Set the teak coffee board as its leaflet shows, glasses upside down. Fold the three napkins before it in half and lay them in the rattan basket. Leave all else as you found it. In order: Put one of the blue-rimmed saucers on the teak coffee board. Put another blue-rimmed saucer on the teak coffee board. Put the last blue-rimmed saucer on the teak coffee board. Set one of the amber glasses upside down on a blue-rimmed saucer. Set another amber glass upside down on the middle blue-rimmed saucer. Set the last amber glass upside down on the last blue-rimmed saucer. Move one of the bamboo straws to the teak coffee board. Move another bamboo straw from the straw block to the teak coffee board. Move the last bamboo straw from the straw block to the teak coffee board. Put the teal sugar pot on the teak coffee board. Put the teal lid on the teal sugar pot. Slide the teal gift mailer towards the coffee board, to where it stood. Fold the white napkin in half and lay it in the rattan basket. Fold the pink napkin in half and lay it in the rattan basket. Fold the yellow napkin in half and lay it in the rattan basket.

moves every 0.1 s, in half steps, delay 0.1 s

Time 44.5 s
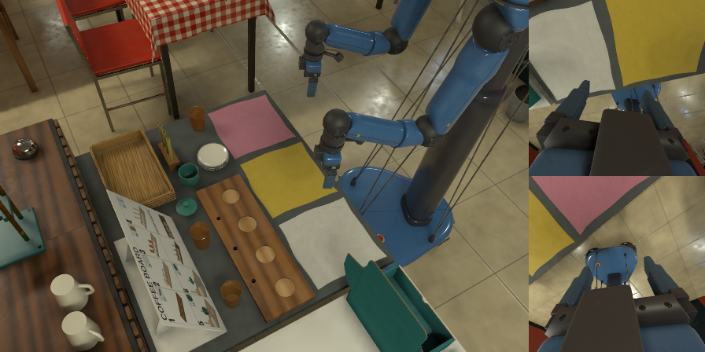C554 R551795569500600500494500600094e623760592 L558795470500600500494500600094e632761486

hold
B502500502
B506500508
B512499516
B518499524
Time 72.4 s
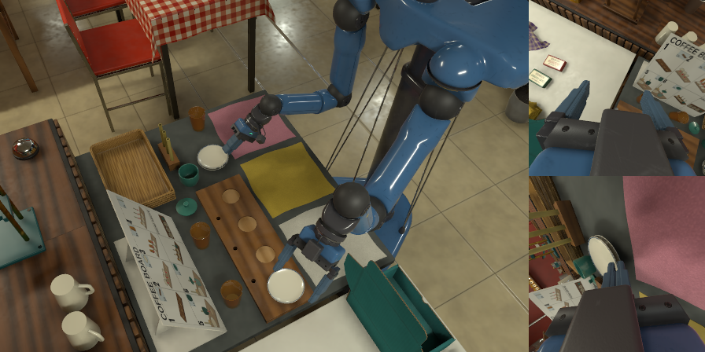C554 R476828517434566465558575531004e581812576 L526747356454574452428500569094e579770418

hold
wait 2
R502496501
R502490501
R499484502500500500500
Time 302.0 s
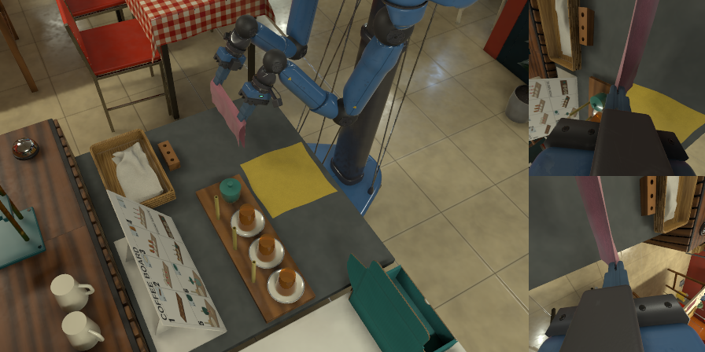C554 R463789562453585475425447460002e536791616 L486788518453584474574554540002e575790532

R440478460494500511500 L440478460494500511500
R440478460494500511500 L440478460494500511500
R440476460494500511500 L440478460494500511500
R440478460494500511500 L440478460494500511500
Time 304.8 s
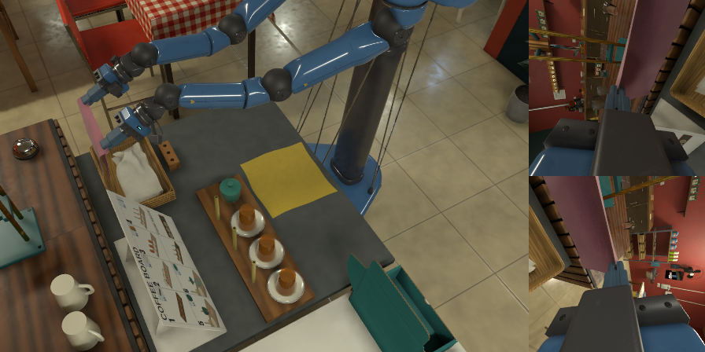C554 R371759505421544458461410479002e482741578 L394759462421544457539590521002e518737509

hold
L502500501
hold
hold
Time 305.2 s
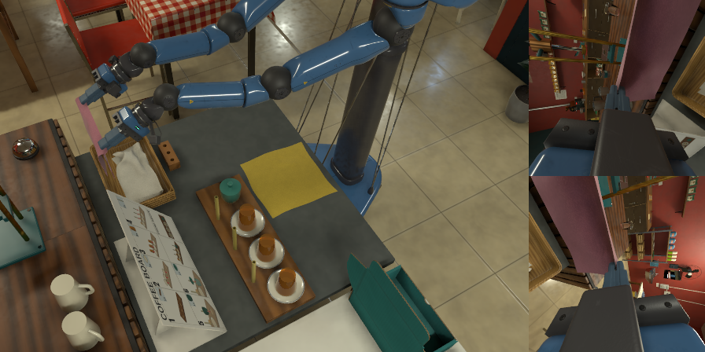C554 R371759506421544458461410480002e482741578 L394759462421543457538590521002e518737509

hold
hold
hold
hold
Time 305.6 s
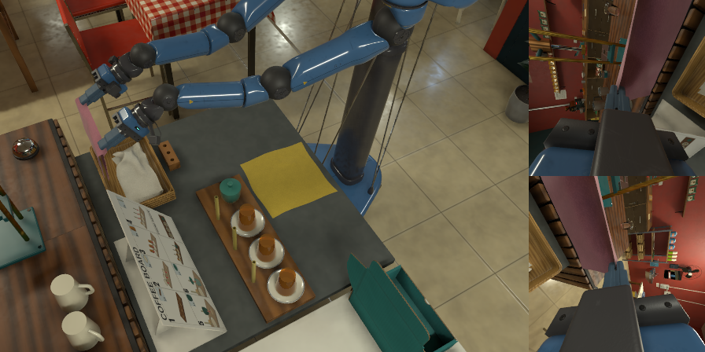C554 R371759506421544458461410480002e482741578 L394759462421543457538590521002e518737509

hold
hold
hold
hold
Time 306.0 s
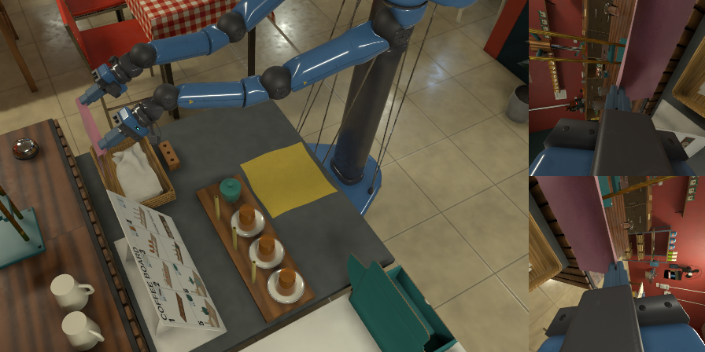C554 R371759506421544458461410480002e482741578 L394759462421543457538590521002e518737509

hold
hold
hold
hold
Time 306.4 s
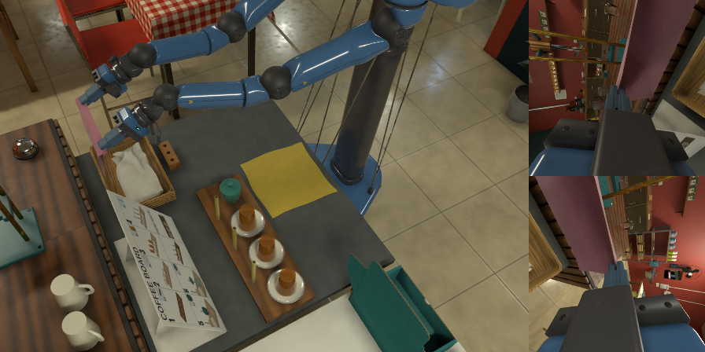C554 R371759506421544458461410480002e482741578 L394759462421543457538590521002e518737509

hold
hold
hold
R500502500 L500500500
R500512500e500512500 L500510500e500512500
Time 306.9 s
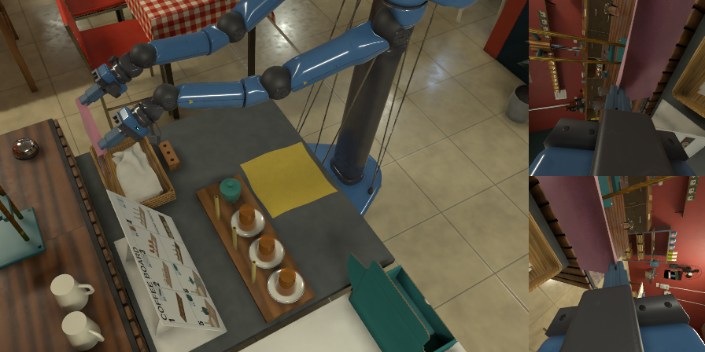C554 R371759506421544458461410480002e482741578 L394759462421543457538590521002e518737509

R500524500e500528500 L502526501e500530500
R500538500e500540500 L502540501e500540500
R500548500e502542501 L500548500e500540500
R500550500e502542501 L500548500e500538500
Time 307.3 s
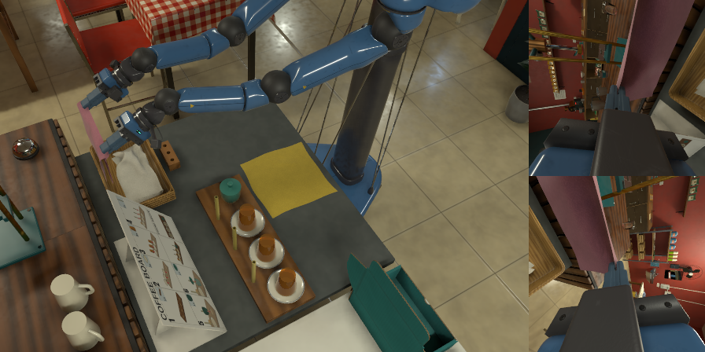C554 R371766506421544458461410480002e482748578 L394766462421544457538590521002e518745509

R500542500e500540500 L500540500e500538500
R502536501e500540500 L500536500e500540500
R502538501e500542500 L503538500e500540500
R502536501e500540500 L503536500e500540500
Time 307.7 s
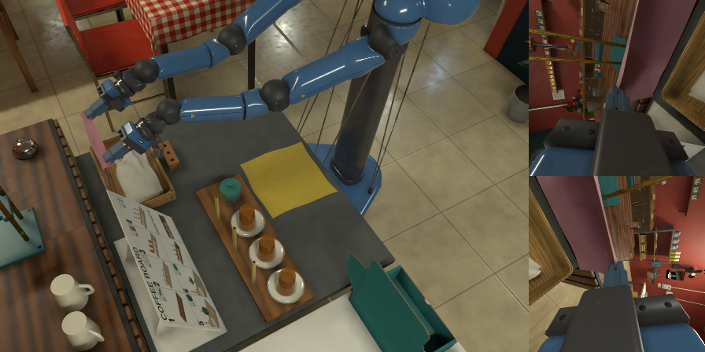C554 R371777506421544458461410480002e482757578 L394777462421543457538590521002e518754509

R500536500e500538500 L500536500e500538500
R500536500e500538500 L500536500e500538500
R500536500e500540500 L500536500e500538500
R502534501e500540500 L500534500e500540500
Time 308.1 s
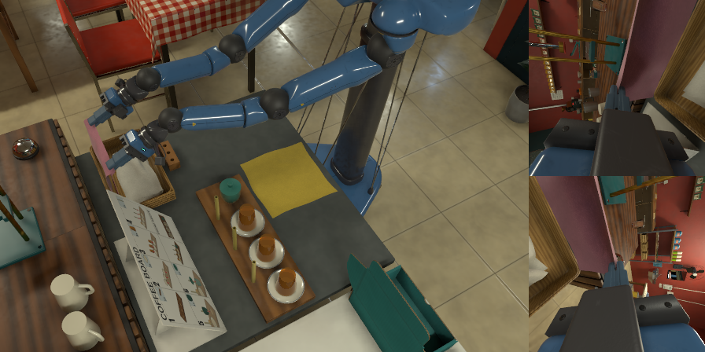C554 R371785505421544458461410480002e482766578 L394785462421543457538590521002e518762509

R502526501e500538500 L502526501e500540500
Re500522500 L502512501e500524500
R500500500
hold
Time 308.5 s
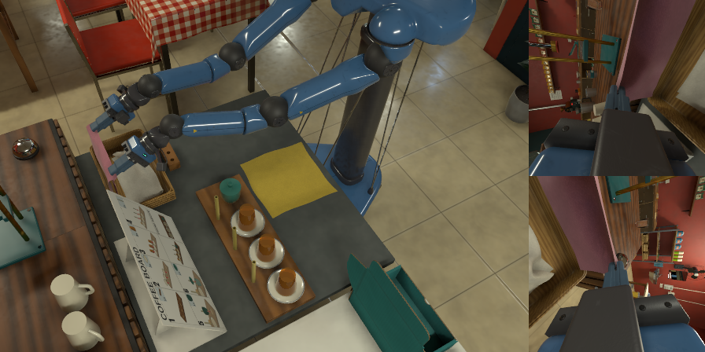C554 R371789505421544458461410480002e482771578 L394789462421543457538590521002e518767509

hold
hold
hold
hold
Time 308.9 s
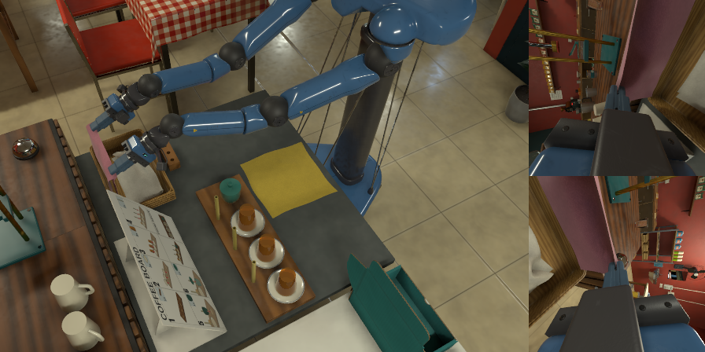C554 R371789506421544458461410480002e482771578 L394789462421543457538590521002e518767509

R505502504501498498500 L506502502501500498500
R511506506502498497500 L511506506502500497500
R516512509504500495500 L514512508502500494500
R519516512505500494500 L517516510503500492500
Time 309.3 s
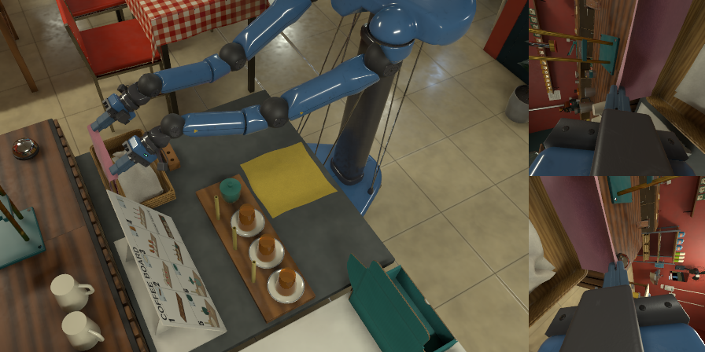C554 R372790506422546458460411478002e482773579 L396790463422545458540589522002e519770510

R514518511503500492500 L516518512503500492500
R511520508502500494500 L511520508503500492500
R508524506502500497500 L508524503504500495500
R505526504502500497500 L506526502502500497500
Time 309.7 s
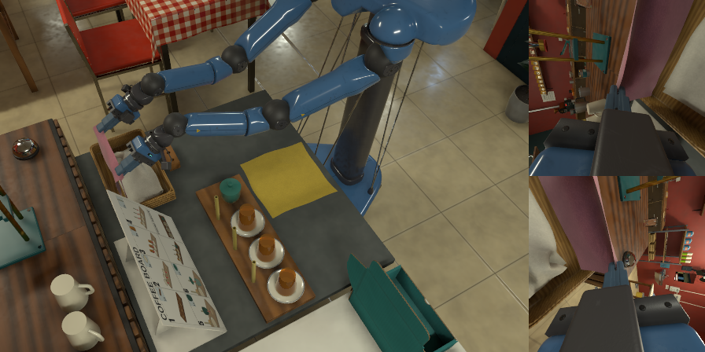C554 R376794508424551459455414476002e484776580 L399794465424551459545586524002e520772510

R503526500502500497500 L504528501502500497500
R504526501502500497500 L504526501502500497500
R509524504502500494500 L509522504502500494500
R514522508503500492500 L514522508503500492500
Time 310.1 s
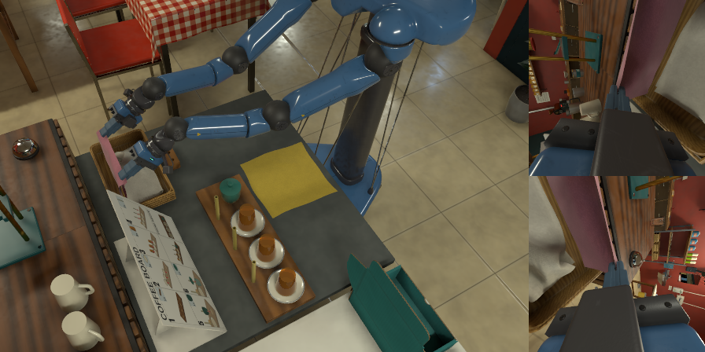C554 R377801509426554460452416474002e484777580 L400801466426554460548584526002e520773510

R516520509505500494500 L516520509503500492500
R516522509505500494500 L516522509503500492500
R516522509503500492500 L516522509505500494500
R517522508504500491500 L517520508506500492500
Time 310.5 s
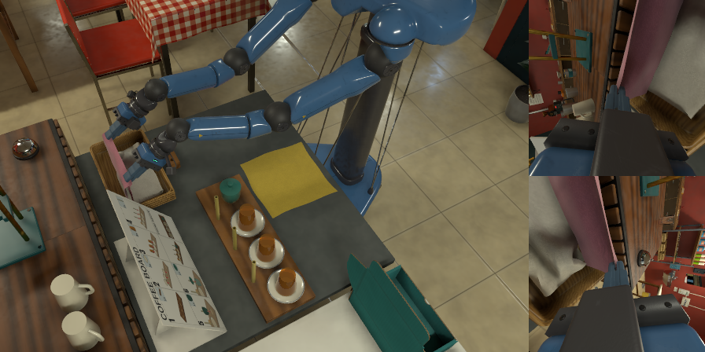C554 R380805511429559462448419472002e486780581 L403806467429559462552581528002e522776511

R518522509506500489500 L518520509506500489500
R518520509506500489500 L520522510506500489500
R517520510506500489500 L517522510504500491500
R517520510506500489500 L518520509504500491500
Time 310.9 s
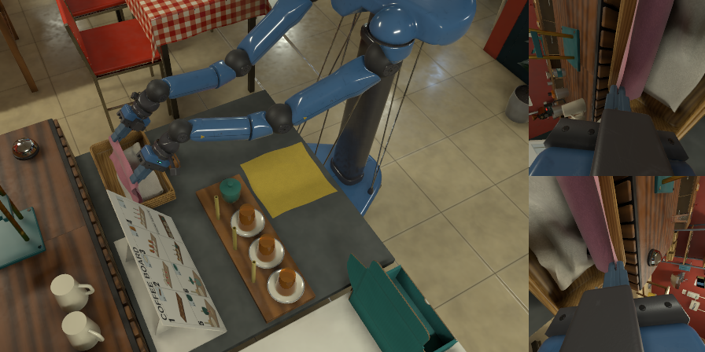C554 R384811513434566464442425468002e486781581 L407811470434566464558575531002e523778511

R520520510506500489500 L520520510507500488500
R520518510507500488500 L520520510507500488500
R520520510507500488500 L520518510507500488500
R520520510507500488500 L520520510507500488500
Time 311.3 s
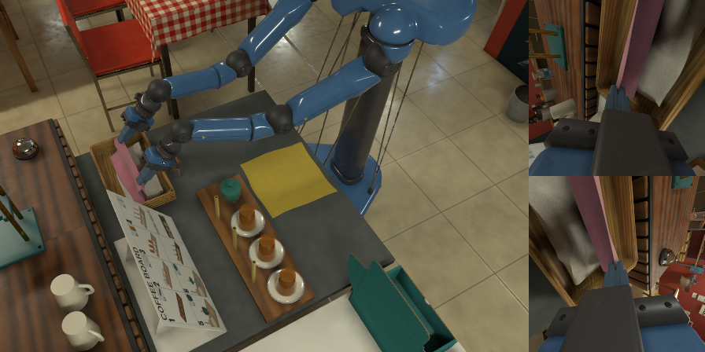C554 R388815515440574468435432465002e487782582 L412815472440573468565568535002e524779512

R522520511507500488500 L520520510507500488500
R522518511507500488500 L520520510506500485500
R519520512507500488500 L520518510505500486500
R519518512507500488500 L519516512507500488500
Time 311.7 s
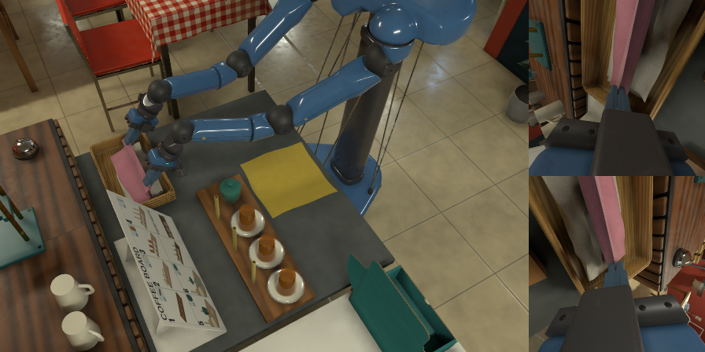C554 R392819517447579471430439462002e487782582 L415819474447580471570560538002e523779512

R516514509506500489500 L517514510507500490500
R511510506503500492500 L511508506505500494500
R508504503 L506506502
hold
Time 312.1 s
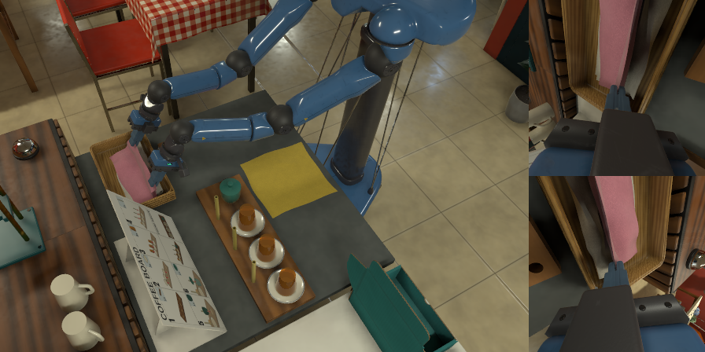C554 R395822519452584474426445460002e487782582 L418822476452584474574554540002e523779512

hold
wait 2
R500500500500500500514 L502498501500500500514
hold
L500500500
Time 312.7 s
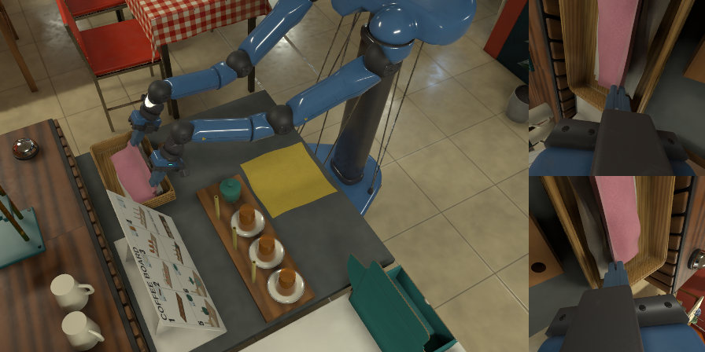C554 R395822519452584474426445460015e487783582 L418822476452584474574554540002e524779512

hold
hold
hold
hold
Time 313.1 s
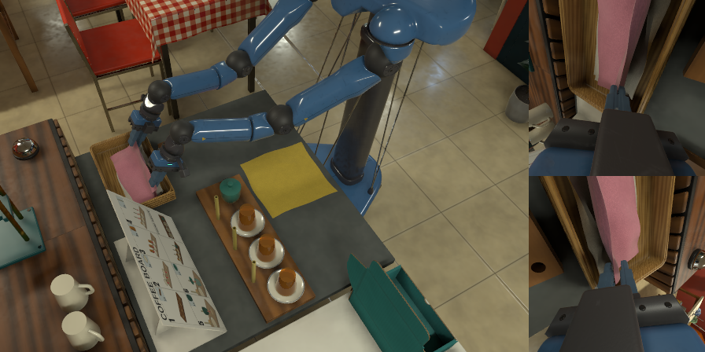C554 R395822519452584474426446460016e487782582 L418822476452584474574554540002e523779512

hold
hold
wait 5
R502496501500500500504 L502496501500500500504
R503490502 L506490502
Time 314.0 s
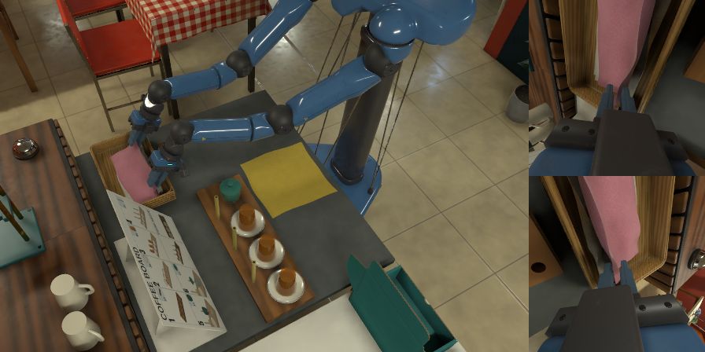C554 R395822519452584474426446460016e487783582 L418822476452584474574554540016e523779512

R506484505 L509484504
R509478504 L509478504
R511474506 L511474506
R511474506 L511474506
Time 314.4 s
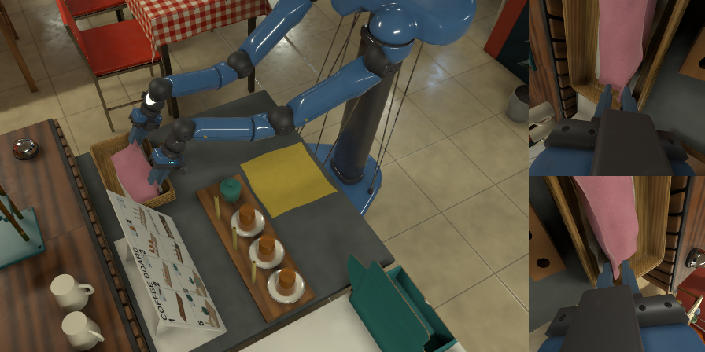C554 R397819520452584474426445460020e488784582 L420818476452584474574554540020e525782512

R511474506 L511474508498500499500
R511474506 L511474508
R511476506 L511478506
R508482503 L508482503
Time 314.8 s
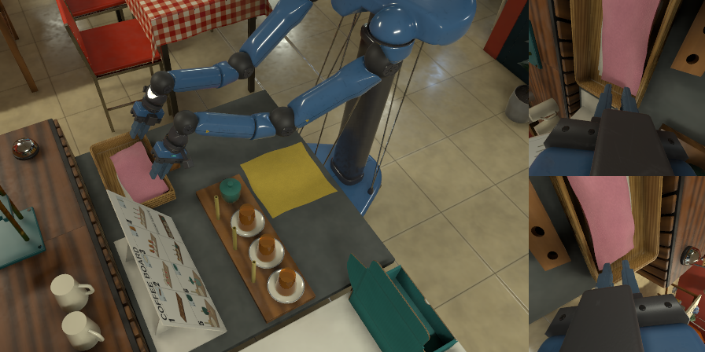C554 R399813521452584474426445460020e489785583 L423813478452584474574554540020e526783513

R503488502 L503488502
L502494501
hold
hold
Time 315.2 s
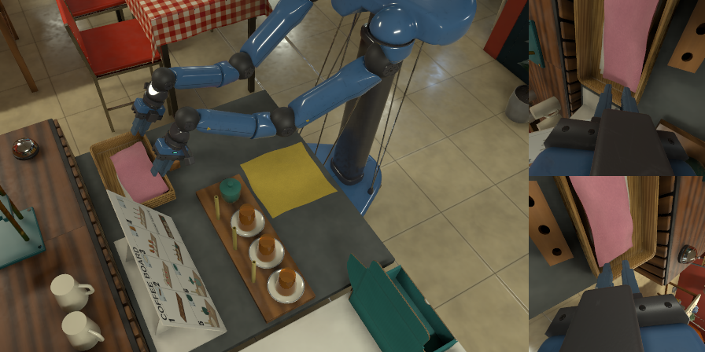C554 R400811522452584474426446460020e489785583 L423811478452584474574554540020e526783513

R500500500502500501500
hold
R503498500
hold
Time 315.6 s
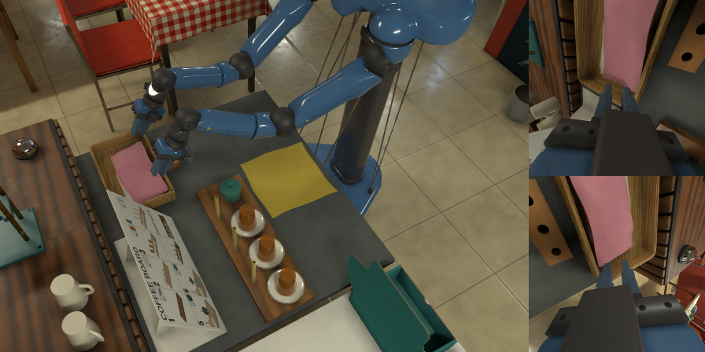C554 R400811522452584474426445460020e489785583 L423811478452584474574554540020e526783513

hold
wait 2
R500492500e498492499 L500492500e500494500
R500478500e498478499 L500478500e500482500
R500464500e498466499 L500464500e500468500
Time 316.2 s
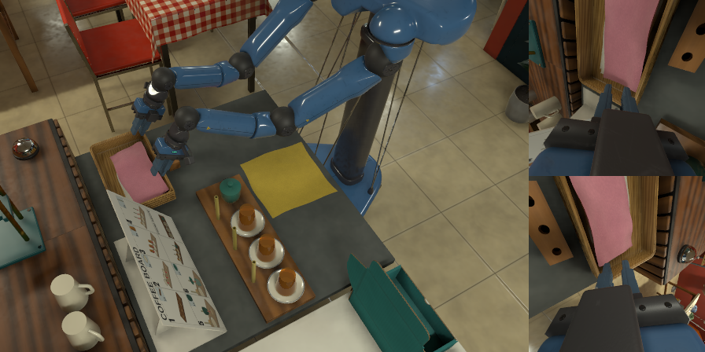C554 R400808521452584475426446460020e489783583 L423808478452584474574554540020e526781513

R502454501e498460499 L502454501e500462500
R502450501e498458499 L502450501e500460500
R502456501e498458499 L500456500e500460500
R500462500e500460500 L500460500e500460500
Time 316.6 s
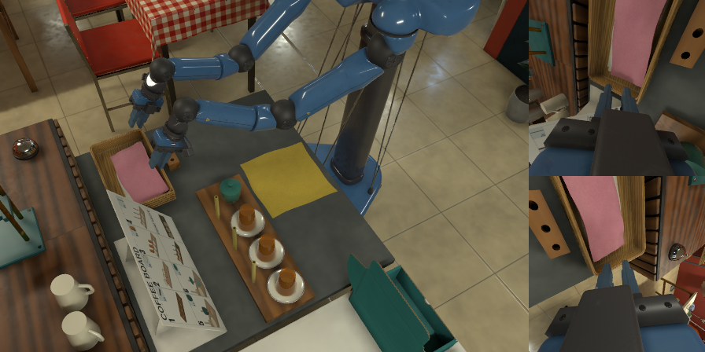C554 R400797522452584474426445460020e489774582 L423797478452584474574554540020e525772513

R500464500e500460500 L500462500e502462501
R500458500e500460500 L500460500e502462501
R502458501e500460500 L502460501e502462501
R502460501e500460500 L502460501e502462501
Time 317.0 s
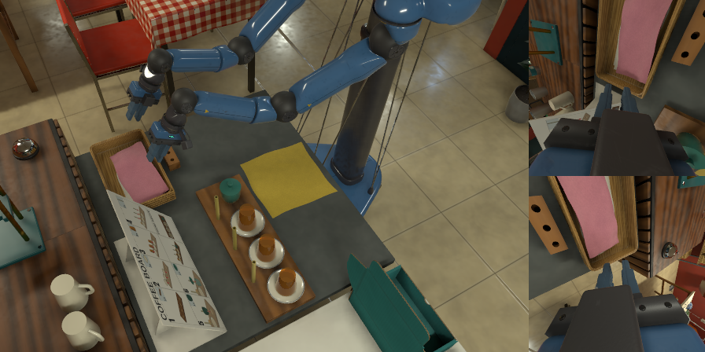C554 R400790521452584474426445460020e489766582 L423790478452584474574554540020e525763513

R502462501e500460500 L500460500e500462500
R500462500e500460500 L500462500e500462500
R500466500e500462500 L501466498e503464500
R500476500e502468501 L501478498e504470501
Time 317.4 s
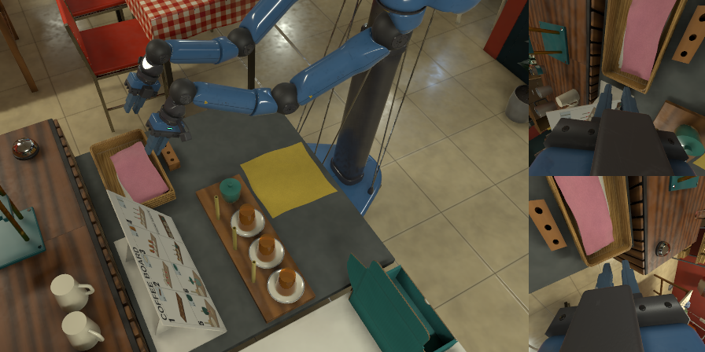C554 R400781522452584474426445460020e489757582 L423782478452584474574554540020e526755513

L500490500
hold
hold
hold
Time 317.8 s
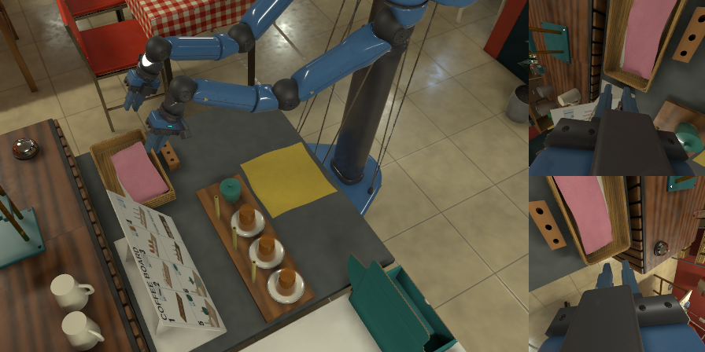C554 R400781522452584475426446460020e489755583 L423781478452584474574554540020e526753513

hold
R519500504 L521500506
R543502510500500497504 L542502511500500500504
R564506515501500496500 L564506515501500498500
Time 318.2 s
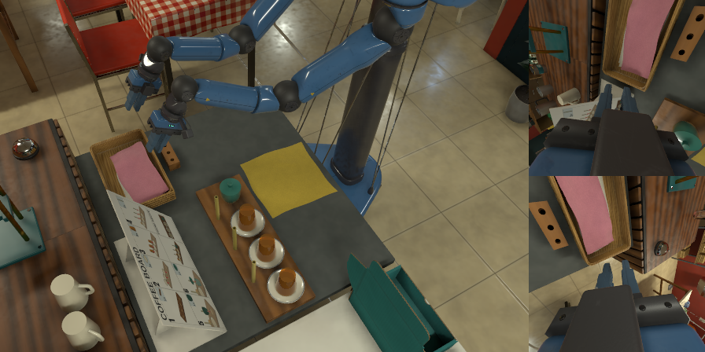C554 R404781522453584474426446460020e492759584 L427781479453584474574554540020e529757514

R578506519502500497507 L578506519502500497507
R586508520502502497500 L586508520504500495500
R587508521502502497507 L586510520
R586510522504500495500 L586510520501500496500
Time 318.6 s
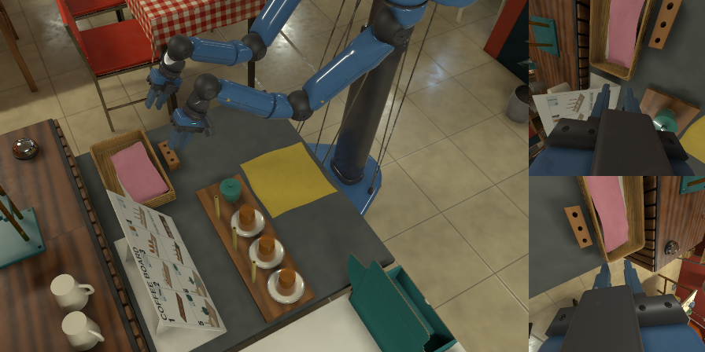C554 R422783527454585476425448460029e502770588 L446783484454585475575552540027e541770516

R586510520502500494503 L586510520502500494505
R586510520501500496500 L584510521504500495500
R586510522502500497500 L584510521504500495503
R586508522504500495500 L586510520
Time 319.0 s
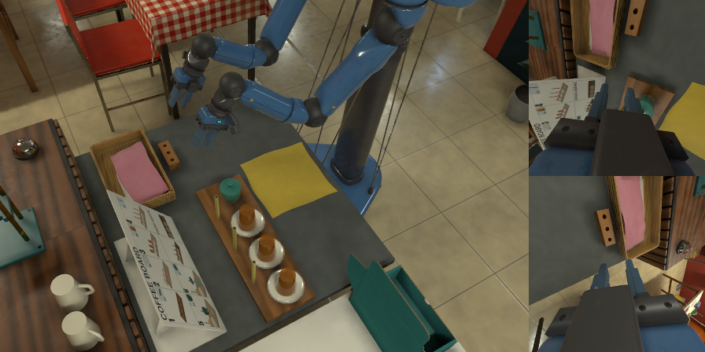C554 R441785531456587477423451459032e513778592 L464785488457587477577549541035e553779519

R585510517502500494505 L586510515501500496500
R586514500502500494500 L586514500502500494500
R583516483 L582516484504500495504
R581518473502500497500 L581518473
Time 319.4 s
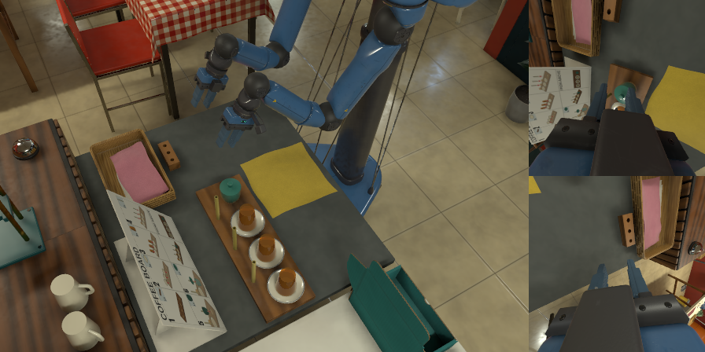C554 R462788531459589478422454458037e523783595 L485788488459589479578546542039e566786521

R582518472504500495504 L580518470501500496500
R582518472 L582518472502500494500
R582518472502500497500 L581518473504498495505
R582518474501500496500 L581518473
